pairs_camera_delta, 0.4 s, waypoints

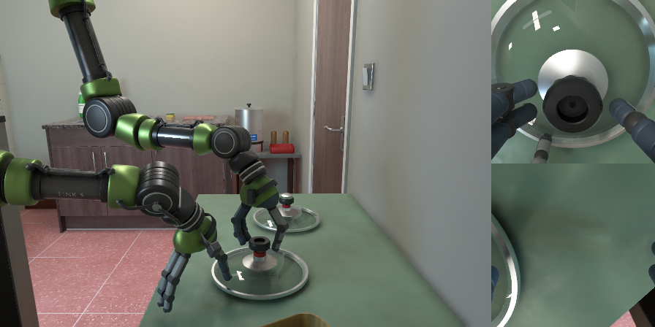R -96 251 723, 1 97 23, -76 16 -62, 126, tips 0 -75 145, 12 74 146, -12 74 146. L 32 177 817, 2 97 24, 85 11 -51, 62, tips 0 40 146, 12 -38 146, -12 -39 146. Base. Camera 447, -1 -97 -23

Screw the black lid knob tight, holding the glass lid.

R: position x=+0 y=+1 z=+0 rotation rx=+0.1 ry=+0.6 rz=-0.4 thumb thumb_x=+0 thumb_y=-1 thumb_z=+0 index index_x=+0 index_y=+0 index_z=+0 middle middle_x=+0 middle_y=+0 middle_z=+0 | L: position x=-1 y=+1 z=+1 rotation rx=+0.0 ry=-0.7 rz=-0.2 grip=-9 thumb thumb_x=+0 thumb_y=-5 thumb_z=+0 index index_x=+0 index_y=+5 index_z=+0 middle middle_x=+0 middle_y=+5 middle_z=+0 | base forward=+1 left=+0 turn_left=+0.0
